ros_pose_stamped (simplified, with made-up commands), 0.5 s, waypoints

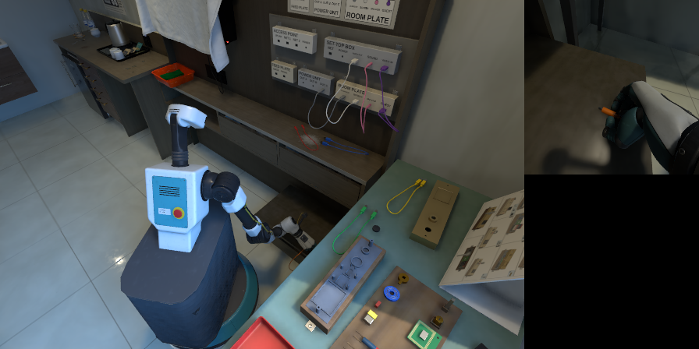R 377 -536 166, 32 -23 -92, -65 -76 -3, 4, tips 18 32 106, 18 61 107, 6 43 74, -10 40 66, -21 39 59. Base. Camera -597 -533 1643, 71 19 -68, 19 -98 -7
pose: {position: {x: 0.3775, y: -0.5364, z: 0.1662}, orientation: {x: 0.918, y: -0.342, z: 0.195, w: 0.054}}
gripper: {position: 0.0044}
thumb: {thumb_x: 0.0176, thumb_y: 0.0325, thumb_z: 0.1061}
index: {index_x: 0.0181, index_y: 0.0606, index_z: 0.1072}
middle: {middle_x: 0.0065, middle_y: 0.0432, middle_z: 0.0738}
ring: {ring_x: -0.0099, ring_y: 0.0404, ring_z: 0.0661}
little: {little_x: -0.0211, little_y: 0.0395, little_z: 0.0592}
base: {forward: 0.0000, left: 0.0000, turn_left: 0.000}

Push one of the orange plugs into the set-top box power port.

pose: {position: {x: 0.3740, y: -0.5330, z: 0.2062}, orientation: {x: 0.918, y: -0.341, z: 0.197, w: 0.052}}
gripper: {position: 0.0045}
thumb: {thumb_x: 0.0176, thumb_y: 0.0289, thumb_z: 0.1060}
index: {index_x: 0.0192, index_y: 0.0516, index_z: 0.1078}
middle: {middle_x: 0.0065, middle_y: 0.0437, middle_z: 0.0732}
little: {little_x: -0.0208, little_y: 0.0395, little_z: 0.0594}
base: {forward: 0.0002, left: 0.0001, turn_left: 0.000}
